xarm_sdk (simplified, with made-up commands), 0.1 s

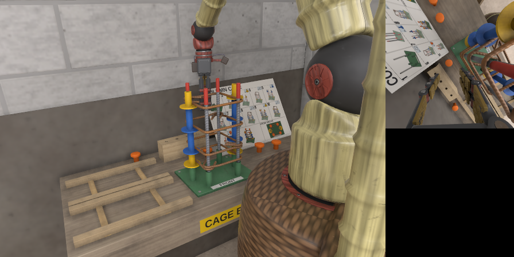R 568 -363 240, 0 1 -100, -57 82 1, 55. Base. Camera -25 480 518, 58 -74 -35, -80 -60 -5
arm.set_servo_cartesian([568.1, -362.9, 240.4, 179.7, 0.2, -145.6])
arm.set_gripper_position(354)
base.move(0.0, 0.0, 0.0)

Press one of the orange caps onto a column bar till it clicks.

arm.set_servo_cartesian([569.1, -365.3, 170.5, 179.8, 0.2, -145.2])
base.move(0.0, -0.3, 0.0)
